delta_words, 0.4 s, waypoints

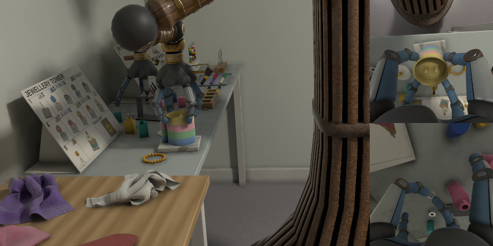R -217 522 2131, 0 100 0, 22 0 -97, 15, tips 0 -18 162, 122 0 174, 0 17 162, -122 0 174. L -58 457 1609, 0 100 0, 52 0 -86, 90, tips 0 54 179, 55 0 179, 0 -55 179, -54 0 178. Base. Camera 566, -3 29 96, 100 9 0

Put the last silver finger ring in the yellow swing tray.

R right 20 up 81 near 65 ccw 6 close 14t500503498i499500501m500497497r501500501 L left 1 up 14 near 1 tipaway 0 open 15t500508500i508500500m500493500r492500500 B500500500
